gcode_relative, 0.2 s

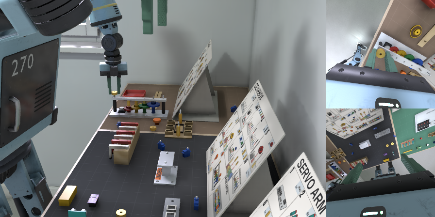R 430 -43 479, 0 0 -100, 0 -100 0, 110. L 85 579 104, 0 0 -100, 92 39 0, 25. Base. Camera 650 -871 600, -22 91 -35, 97 24 0

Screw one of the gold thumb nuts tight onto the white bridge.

T2 G91 G1 X-0.1 Y-0.1 Z-4.2 A0.0 B0.0 C0.0 S13.4
